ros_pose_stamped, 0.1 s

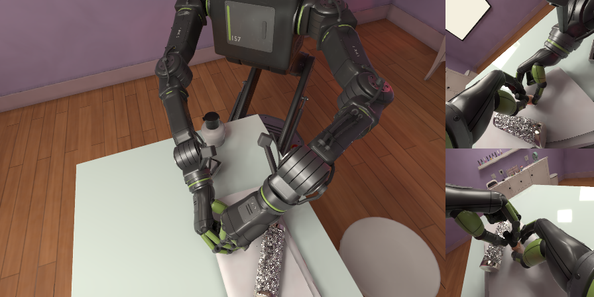R 667 229 50, 0 87 -50, 100 0 0, 23, tips 16 27 124, 24 64 125, 6 67 125, -10 43 56, -22 42 50. L 665 237 88, 0 0 -100, -73 68 1, 9, tips 16 -35 124, 24 -59 125, 6 -59 125, -10 -43 56, -22 -42 51. Camera 866 345 655, -53 -34 -78, -46 88 -7
right_pose: {position: {x: 0.6665, y: 0.2288, z: 0.0504}, orientation: {x: -0.611, y: -0.613, z: -0.355, w: 0.354}}
right_gripper: {position: 0.0229}
right_thumb: {thumb_x: 0.0155, thumb_y: 0.0275, thumb_z: 0.1239}
right_index: {index_x: 0.0240, index_y: 0.0640, index_z: 0.1250}
right_middle: {middle_x: 0.0063, middle_y: 0.0667, middle_z: 0.1248}
right_ring: {ring_x: -0.0103, ring_y: 0.0430, ring_z: 0.0555}
right_little: {little_x: -0.0220, little_y: 0.0416, little_z: 0.0505}
left_pose: {position: {x: 0.6648, y: 0.2372, z: 0.0884}, orientation: {x: 0.397, y: -0.918, z: -0.002, w: 0.001}}
left_gripper: {position: 0.0087}
left_thumb: {thumb_x: 0.0160, thumb_y: -0.0353, thumb_z: 0.1240}
left_index: {index_x: 0.0243, index_y: -0.0586, index_z: 0.1248}
left_middle: {middle_x: 0.0061, middle_y: -0.0594, middle_z: 0.1252}
left_ring: {ring_x: -0.0098, ring_y: -0.0427, ring_z: 0.0560}
left_little: {little_x: -0.0219, little_y: -0.0416, little_z: 0.0510}

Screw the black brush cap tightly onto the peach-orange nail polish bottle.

right_pose: {position: {x: 0.6664, y: 0.2284, z: 0.0507}, orientation: {x: -0.610, y: -0.613, z: -0.355, w: 0.354}}
right_gripper: {position: 0.0078}
right_thumb: {thumb_x: 0.0169, thumb_y: 0.0535, thumb_z: 0.1141}
right_index: {index_x: 0.0216, index_y: 0.0524, index_z: 0.1212}
right_middle: {middle_x: 0.0053, middle_y: 0.0556, middle_z: 0.1207}
right_ring: {ring_x: -0.0107, ring_y: 0.0424, ring_z: 0.0560}
right_little: {little_x: -0.0213, little_y: 0.0408, little_z: 0.0510}
left_pose: {position: {x: 0.6650, y: 0.2378, z: 0.0890}, orientation: {x: 0.279, y: -0.960, z: 0.000, w: 0.000}}
left_gripper: {position: 0.0000}
left_thumb: {thumb_x: 0.0165, thumb_y: -0.0486, thumb_z: 0.1191}
left_index: {index_x: 0.0228, index_y: -0.0516, index_z: 0.1227}
left_middle: {middle_x: 0.0060, middle_y: -0.0524, middle_z: 0.1221}
left_ring: {ring_x: -0.0099, ring_y: -0.0429, ring_z: 0.0556}
left_little: {little_x: -0.0212, little_y: -0.0408, little_z: 0.0518}
